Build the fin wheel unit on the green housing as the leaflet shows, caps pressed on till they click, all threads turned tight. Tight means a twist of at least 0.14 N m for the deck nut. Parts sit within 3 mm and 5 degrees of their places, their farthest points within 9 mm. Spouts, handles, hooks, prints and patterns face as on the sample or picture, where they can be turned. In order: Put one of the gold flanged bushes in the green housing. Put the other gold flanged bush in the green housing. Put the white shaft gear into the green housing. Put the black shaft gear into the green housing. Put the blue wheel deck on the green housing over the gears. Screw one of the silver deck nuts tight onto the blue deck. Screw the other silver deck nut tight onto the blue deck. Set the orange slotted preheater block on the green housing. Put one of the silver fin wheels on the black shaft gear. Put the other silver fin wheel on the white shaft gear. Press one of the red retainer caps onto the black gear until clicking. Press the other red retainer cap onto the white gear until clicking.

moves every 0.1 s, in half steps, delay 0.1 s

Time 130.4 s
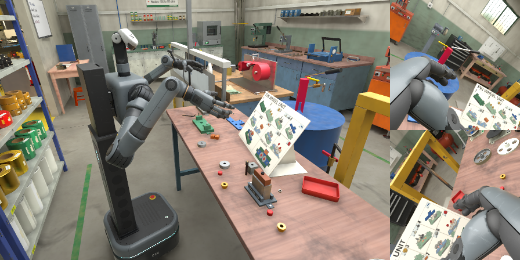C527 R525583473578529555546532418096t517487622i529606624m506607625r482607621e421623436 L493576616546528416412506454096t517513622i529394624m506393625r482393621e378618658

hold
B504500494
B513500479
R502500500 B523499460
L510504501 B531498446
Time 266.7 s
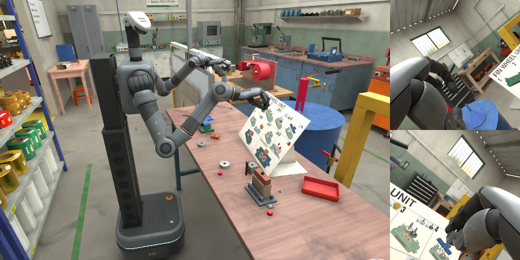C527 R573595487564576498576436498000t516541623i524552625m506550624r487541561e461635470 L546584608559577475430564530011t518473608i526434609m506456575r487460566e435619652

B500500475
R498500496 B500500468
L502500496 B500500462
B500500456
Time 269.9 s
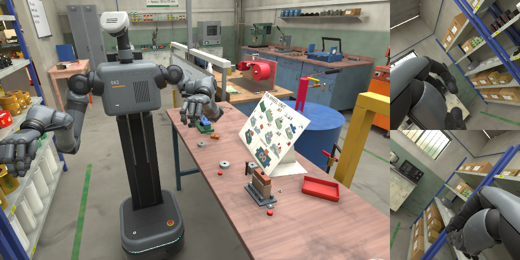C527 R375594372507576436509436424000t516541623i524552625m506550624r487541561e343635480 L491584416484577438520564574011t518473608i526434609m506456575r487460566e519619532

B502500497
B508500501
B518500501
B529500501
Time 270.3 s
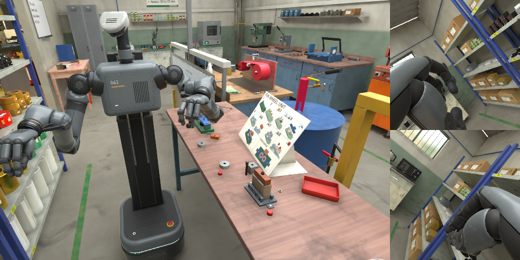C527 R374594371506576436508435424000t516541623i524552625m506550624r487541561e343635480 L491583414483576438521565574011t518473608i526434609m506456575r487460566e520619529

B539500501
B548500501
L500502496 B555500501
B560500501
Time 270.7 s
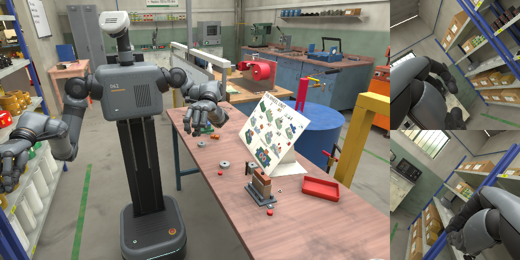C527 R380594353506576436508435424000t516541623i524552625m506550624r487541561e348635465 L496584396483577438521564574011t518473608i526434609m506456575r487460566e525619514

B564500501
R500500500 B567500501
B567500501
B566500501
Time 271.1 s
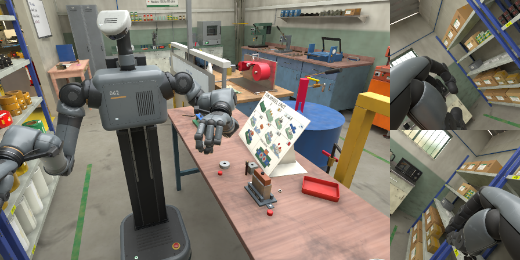C527 R389594326506576436508436424000t516541623i524552625m506550624r487541561e356635438 L505584369484577438520564574011t518473608i526434609m506456575r487460566e533619488

B562500501
B557500500
B550500500
B543500500
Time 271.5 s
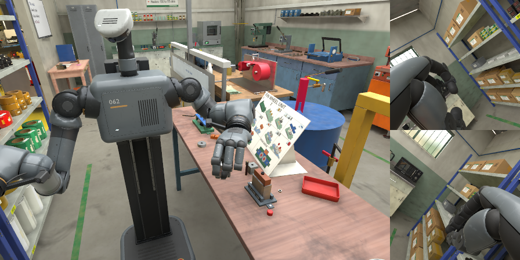C527 R397595301506577436508436424000t516541623i524552625m506550624r487541561e365635412 L514584344483577438520564574011t518473608i526434609m506456575r487460566e541619462

B534500501
B523500501
B512500500
B503500502
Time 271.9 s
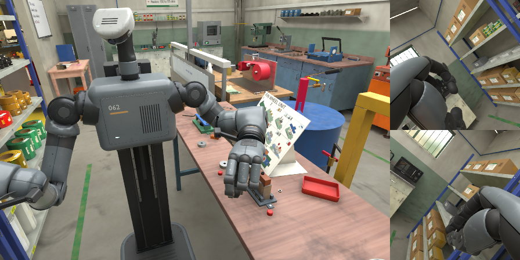C527 R402595288506577436508436424000t516541623i524552625m506550624r487541561e369635398 L518584331484577438520564574011t518473608i526434609m506456575r487460566e546619448

B499500510
B499500522
R504500498 B500500534
L506504498 B500500544
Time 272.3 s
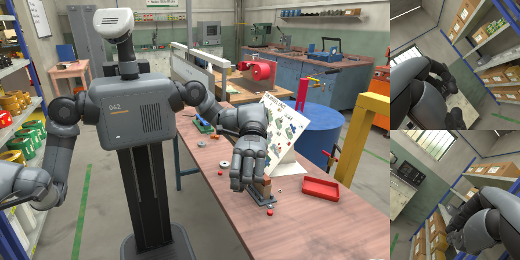C527 R408594288509576436511435425000t516541623i524552625m506550624r487541561e371635395 L522583336486577437517564575011t518473608i526434609m506456575r487460566e547619450

L506502500 B500500553
B500500561
R500498504 B500500567
R502500502 B500500573
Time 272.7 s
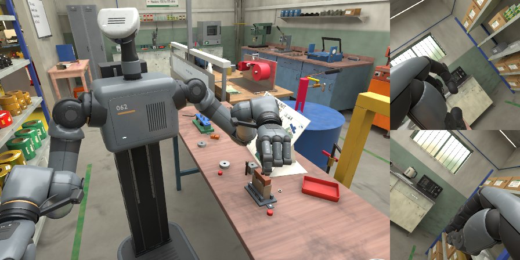C527 R438594285519576438524436427000t516541623i524552625m506550624r487541561e382635386 L542584352497577436505564576011t518473608i526434609m506456575r487460566e547619468

L502500500 B500500577
R502500500 B500500579
B500500580
B500500579
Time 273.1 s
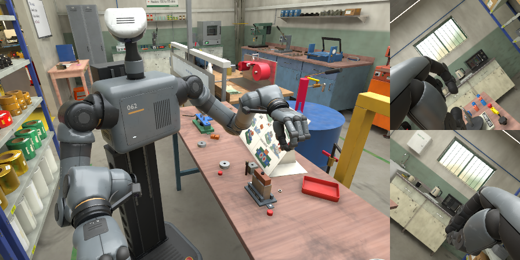C527 R478595290533577445540436435000t516541623i524552625m506550624r487541561e400635376 L564584379511577437487564575011t518473608i526434609m506456575r487460566e542619493

L498500502500498500500 B500500577
B500500572
B500500566
B500500558
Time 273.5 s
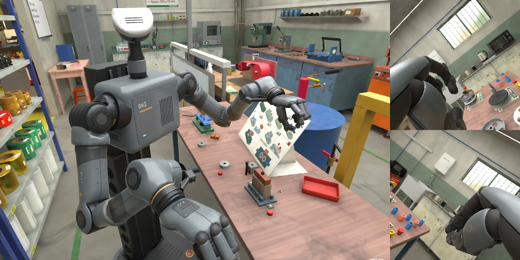C527 R514594304544576453553436445000t516541623i524552625m506550624r487541561e420635370 L579584411526577441470564570011t518473608i526434609m506456575r487460566e531619516

L498500498 B500500550
R498500498 B500500540
B500500530
R496500498 L500498496500502500500 B500500519
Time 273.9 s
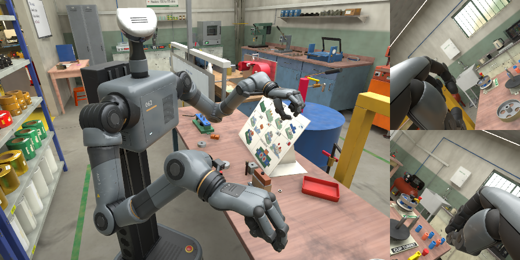C527 R536594317551576460561436453000t516541623i524552625m506550624r487541561e434635369 L584584431534577445460564565011t518473608i526434609m506456575r487460566e521620530

B500500508
R496500498
L498500498
hold
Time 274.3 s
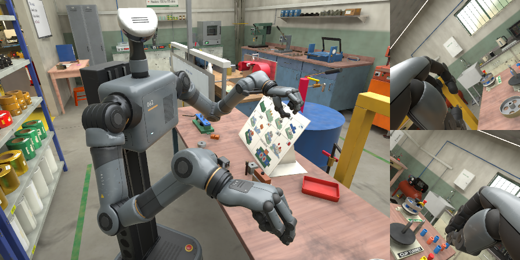C527 R539595319552576461562436455000t516541623i524552625m506550624r487541561e437635369 L585584435535577446459564565011t518473608i526434609m506456575r487460566e519619533

hold
hold
L500504500510500507500
L500510500521498513500
L502522500529498518500
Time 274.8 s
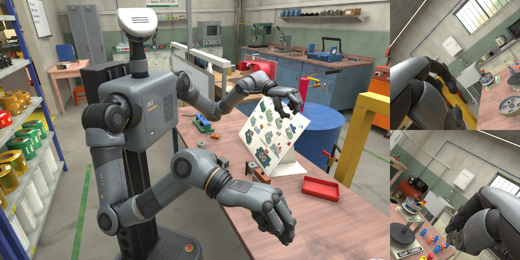C527 R538594319552576461562436455000t516541623i524552625m506550624r487541561e437635369 L585584434533579448458562566011t518473608i526434609m506456575r487460566e520618533

L502538500531498520500
L502558500531498520500
L502576502529498518500
L502592500527500518500
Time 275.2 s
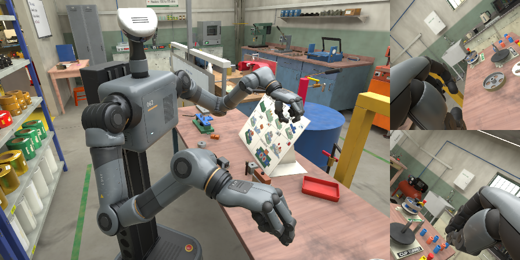C527 R538594319552576461562436455000t516541623i524552625m506550624r487541561e437635369 L585593435522592467449539577011t518473608i526434609m506456575r487460566e527611533

L502604500523500516500
L500608500519498511500
L500608500515498509500
L500606500511500509500
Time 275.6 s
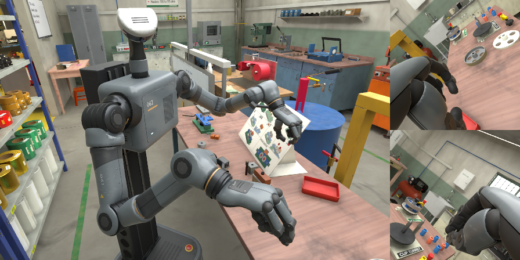C527 R538595319552576461562436455000t516541623i524552625m506550624r487541561e437635369 L585615435511598484445519582011t518473608i526434609m506456575r487460566e526612533

L500608500510500507500
L500608500508500505500
L498606500506500504500
L498602500504500504500
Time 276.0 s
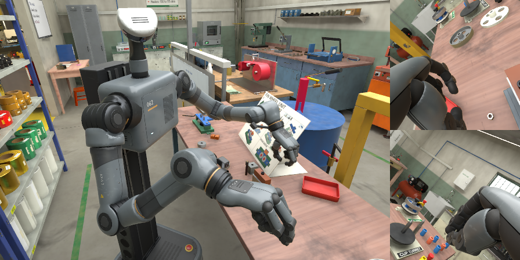C527 R538594319552576461562436455000t516541623i524552625m506550624r487541561e437635369 L585639436505600492444510583011t518473608i526434609m506456575r487460566e522617532

L500596500504500502500
L500572500
L500548500502498500500
L500524500
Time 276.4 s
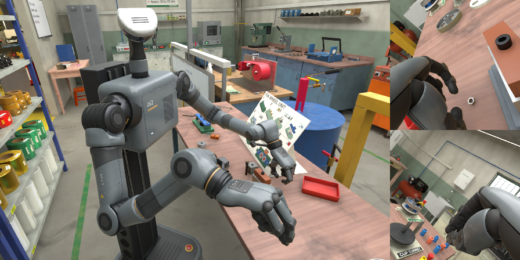C527 R538594319552576461562436455000t516541623i524552625m506550624r487541561e437635369 L585659436503600495444506583011t518473608i526434609m506456575r487460566e518622531

hold
L500498500
hold
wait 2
Le509486509
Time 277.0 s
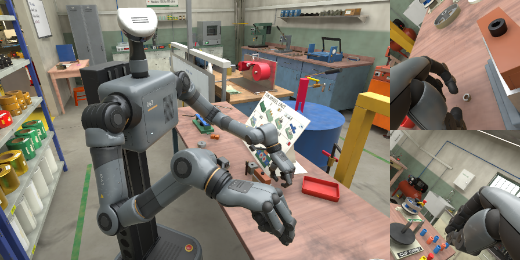C527 R538594319552576461562436455000t516541623i524552625m506550624r487541561e437635369 L585662436503600495444505582011t518473608i526434609m506456575r487460566e517623530

Le528462524
Le542442531
L500502502e544434529
Le541432523
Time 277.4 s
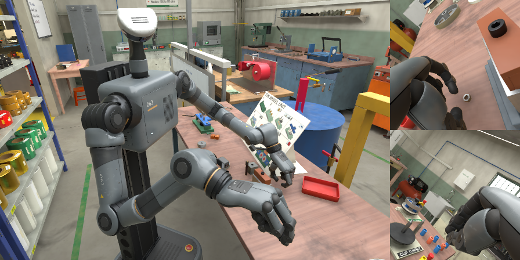C527 R538595319552576461562436455000t516541623i524552625m506550624r487541561e437635369 L585662436503600496444505582011t518473608i526434609m506456575r487460566e523615534

L500500502e539432517
Le535434512
Le534436506
Le530440500
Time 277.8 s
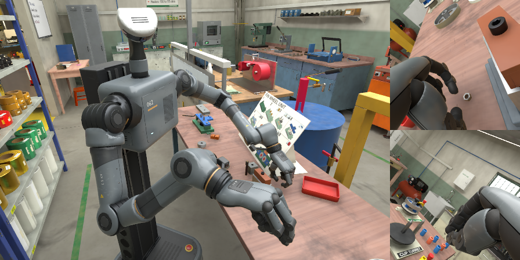C527 R538595319552576461562436455000t516541623i524552625m506550624r487541561e437635369 L585662436503600496444506583011t518473608i526434609m506456575r487460566e531601538

L500500502e522452497
hold
hold
L500500500
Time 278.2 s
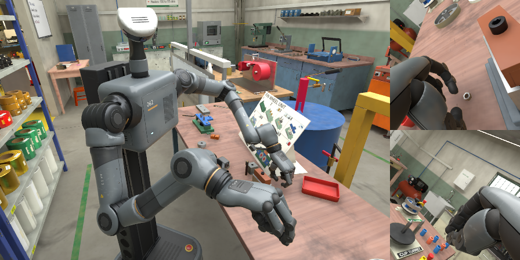C527 R538594319552576461562436455000t516541623i524552625m506550624r487541561e437635369 L585662436503600495444505583011t518473608i526434609m506456575r487460566e535591538

hold
hold
Le508484497
Le516462495
Le521452491
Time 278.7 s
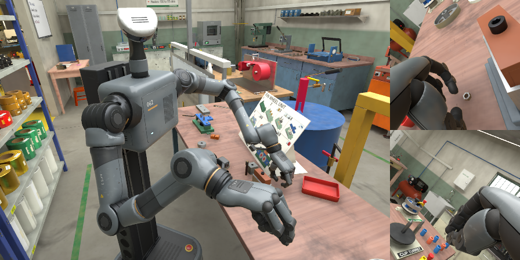C527 R538594319552576461562436455000t516541623i524552625m506550624r487541561e437635369 L585662436503600495444506583011t518473608i526434609m506456575r487460566e536590538

Le519450491
Le517454489
L502498502e517458483
Le515460483
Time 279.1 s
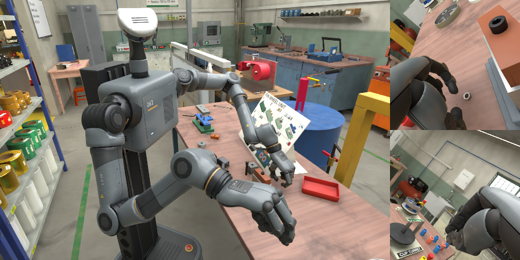C527 R538594319552576461562436455000t516541623i524552625m506550624r487541561e437635369 L585662436503600495444506583011t518473608i526434609m506456575r487460566e540580536

Le513458485
hold
hold
hold
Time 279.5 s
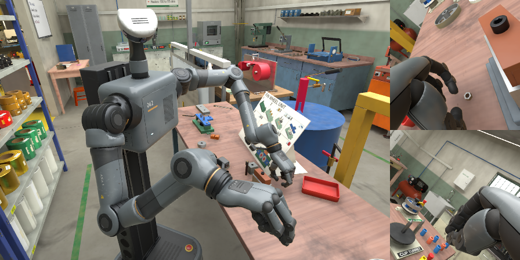C527 R538595319552576461562436455000t516541623i524552625m506550624r487541561e437635369 L585662436503600495444506583011t518473608i526434609m506456575r487460566e543573533

hold
L500502496502488500500e500504498
L500502494500474500500
L499504490500468498500
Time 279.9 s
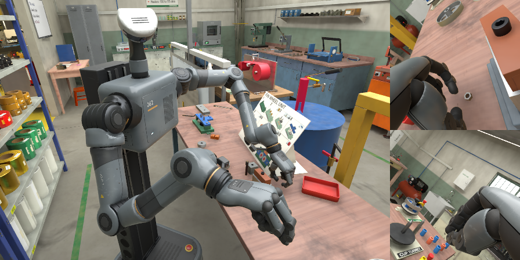C527 R538594319552576461562436455000t516541623i524552625m506550624r487541561e437635369 L585662435503600496439505579011t518473608i526434609m506456575r487460566e543573533

L499504490500466498500
L499502490500464498500
L499502490500464500500
L499504490500466500500e505518480
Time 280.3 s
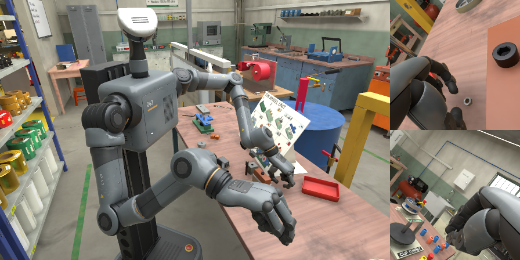C527 R538594319552576461562436455000t516541623i524552625m506550624r487541561e437635369 L585663433505600497421506561011t518473608i526434609m506456575r487460566e543579531

L501506492500466498500e508516474
L500514494500472498500e506520476
L500520494500482500500e501524482
L498522496500492500500e499520490
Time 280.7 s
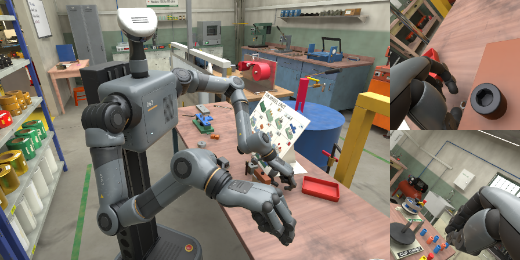C527 R538595319552576461562436455000t516541623i524552625m506550624r487541561e437635369 L585665432505600498409506541011t518473608i526434609m506456575r487460566e544584527

L500520500
L500514500
hold
hold
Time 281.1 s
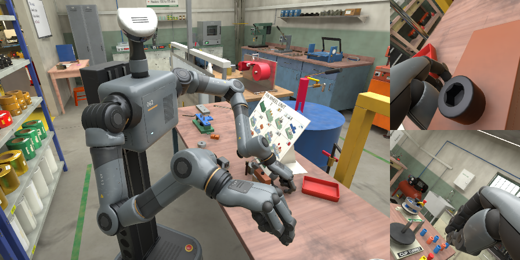C527 R538594319552576461562436455000t516541623i524552625m506550624r487541561e437635369 L585669431506600498408506539011t518473608i526434609m506456575r487460566e544587525

hold
Lt500495500i500505500
hold
Li500505500
Li500505500
Li500505500
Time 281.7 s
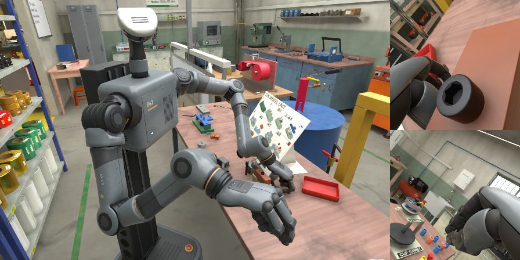C527 R538594319552576461562436455000t516541623i524552625m506550624r487541561e437635369 L585669431506600498408506539004t518468608i525439609m506456575r487460566e543587525

Lt500498500i500505500
Lt500497500i500506500
Lt500499499i500502499
Lt501497497i500503497m500500497r500500498
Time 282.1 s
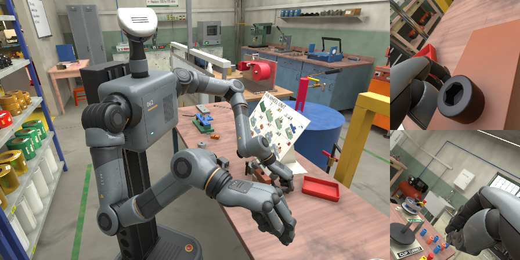C527 R538594319552576461562436455000t516541623i524552625m506550624r487541561e437635369 L585668431506600498408506539001t517468609i525444610m506456575r487460566e544587525

Lr500500497
Lt501494498i500505498m500500497
Lm500500497r500500497
Lt500495499m500500497r500500497
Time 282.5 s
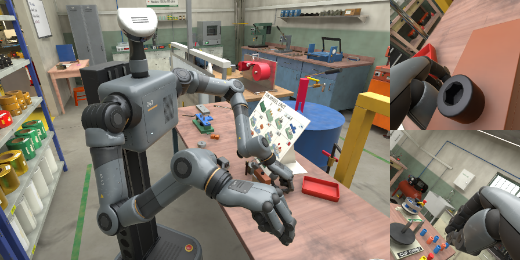C527 R538594319552576461562436455000t516541623i524552625m506550624r487541561e437635369 L585668431506600498408506539001t517468607i525444609m506456572r487460564e544587525

Lm500500497r500500497
hold
L500498500t501495498m500500497r500499498
L500490500
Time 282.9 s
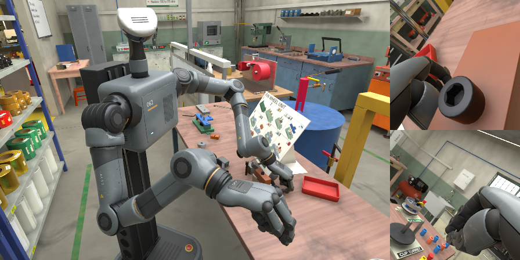C527 R538594319552576461562436455000t516541623i524552625m506550624r487541561e437635369 L585668431506600498408506539001t517467608i525445610m506456568r487460560e544587525

L500484500
L500482500m500499498r500499499
L500482500
L500482500
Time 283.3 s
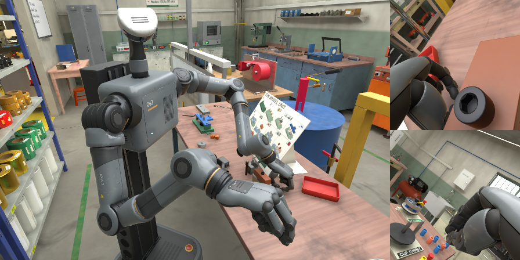C527 R538595319552576461562436455000t516541623i524552625m506550624r487541561e437635369 L585666431505600498408506539001t517467608i525445610m506456566r487459559e544586526

L500482500
L500482500
L500482500
L500482500
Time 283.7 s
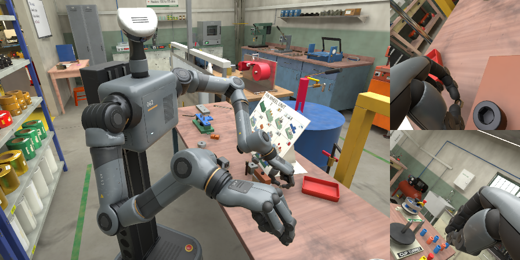C527 R538594319552576461562436455000t516541623i524552625m506550624r487541561e437635369 L585662431506600498408506539001t517467608i525445610m506455565r487458558e544584527

L500484500
L500484500
L500482500
Ri500497499 L500482500
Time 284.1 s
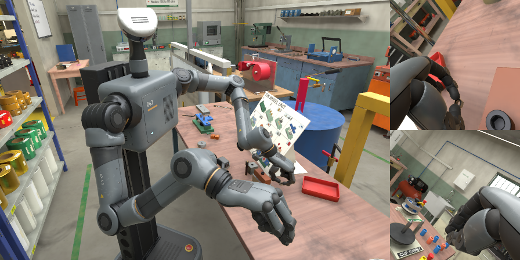C527 R538594319552576461562436455000t516541623i524552625m506550624r487541561e437635369 L585658431506600498408506539001t517467608i525445610m506455565r487458558e544582527

L500482500e504482498
L500484500e504482498
L500478500e502486500
L500470500
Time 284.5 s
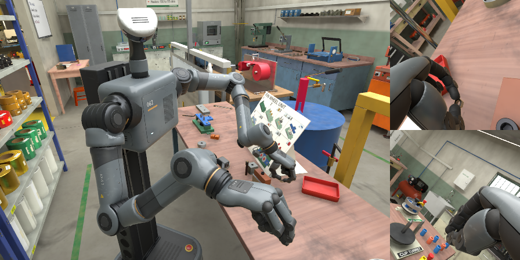C527 R538595319552576461562436455000t516541623i524552625m506550624r487541561e437635369 L585654431506600498408506539001t517467608i525445610m506455565r487458558e544579528

L500450500500496500500
L500428500502490500500
L498420500502484500500
L500424500500476500500
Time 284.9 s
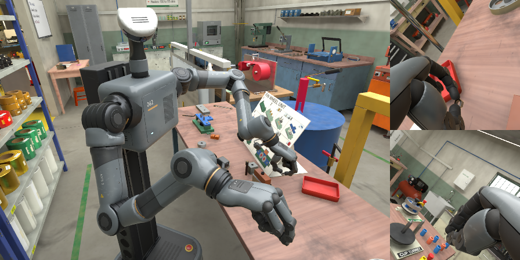C527 R538594319552576461562436455000t516541623i524552625m506550624r487541561e437635369 L585644431506600498407506536001t517467608i525445610m506455565r487458558e544574529

L500444500500470500500
L500470498500472500500e509490479
L500488498500480500500e507494482
L500496500502490500500
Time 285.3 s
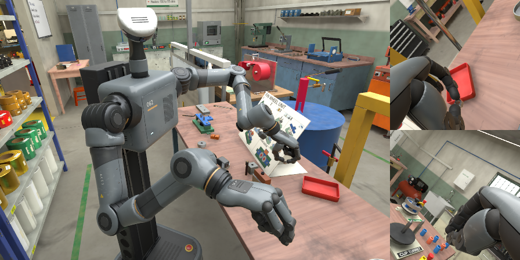C527 R538595319552576461562436455000t516541623i524552625m506550624r487541561e437635369 L585632431506600499402506518001t517467608i525445610m506455565r487458558e546570526

Ri500498499
hold
hold
B497500504
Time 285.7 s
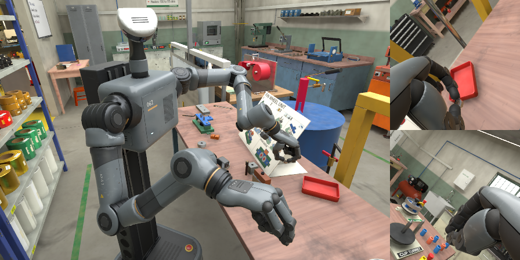C527 R538594319552576461562436455000t517541623i524552625m506550624r487541561e437635369 L585631431506600500401506513001t517467608i525445610m506455565r487458558e546570525

B490500515
B479499532
R496496506 L495496508 B469499549
R495492510 B461498561
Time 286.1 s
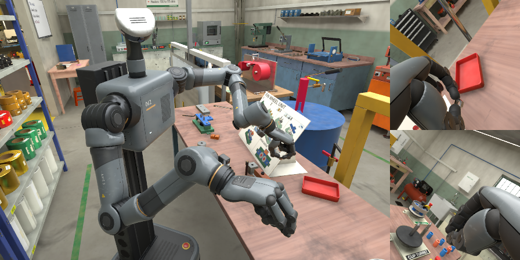C527 R542595327554577465565436458000t517541623i524553625m506550624r487541561e436635371 L581632442505600501400505507001t517467608i525445610m506455565r487458558e540570531

L495496508 B456497567
R498498502 L498498502498500500500 B454497570
B455497567
B459497561
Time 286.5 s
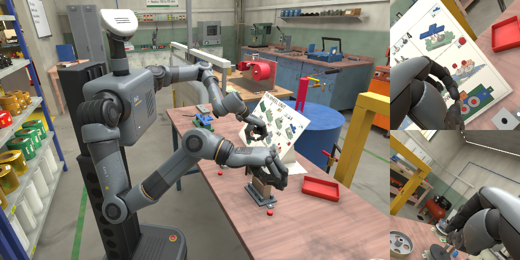C527 R548594359560576476571436473000t517541623i524553625m506550624r487541561e437635379 L563631480505600501401506487001t517467608i525445610m506455565r487458558e506570557

R500502498 B466498551
L502502498 B475499536
R504504496 L506504494 B485499520
R505506492
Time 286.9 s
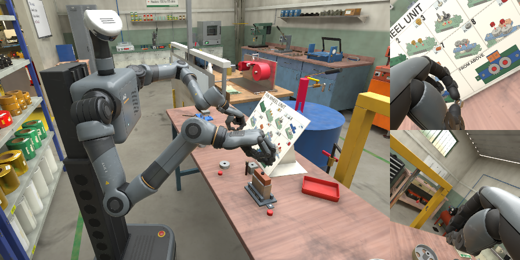C527 R547594381563576485574435483000t517541623i524553625m506550624r487541561e435635386 L545631502506600501404506473001t517467608i525445610m506455565r487458558e475570572

L506502494
R504502496
hold
hold
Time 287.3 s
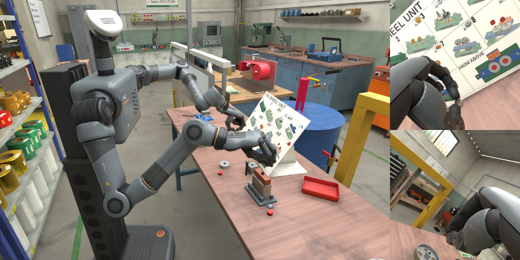C527 R548595380563577485575436483000t517541623i524553625m506550624r487541561e434635386 L546631502505600502404505473001t517467608i525445610m506455565r487458558e473570573

hold
hold
hold
L500484502498500494500
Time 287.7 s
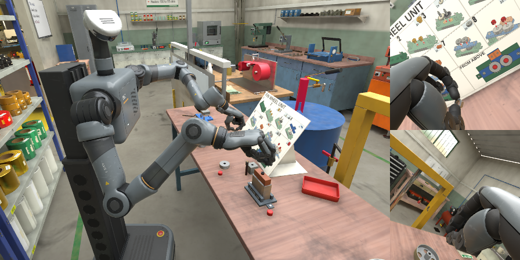C527 R548594381563576485575436483000t517541623i524553625m506550624r487541561e435635386 L546631502505600502404506473001t517467608i525445610m506455565r487458558e473570573

L496464506499500488500
L489440511497498480500
L487420517496494474500
Ri500497499 L482414531494490472500
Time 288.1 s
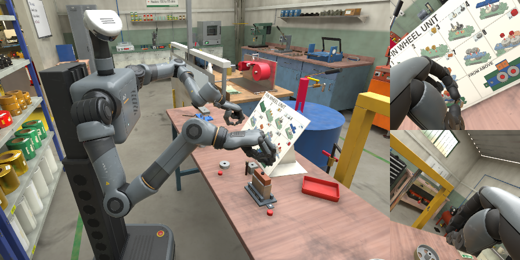C527 R548594381563576485575436483000t517541623i524553625m506550624r487541561e435635386 L545622504517599500406516471001t517467608i525445610m506455565r487458558e470568576

R498500498 L477414543494486470500e449466537
L472422554496482470500e443464538
L470432560496480472500
L475456546497486480500i500505496
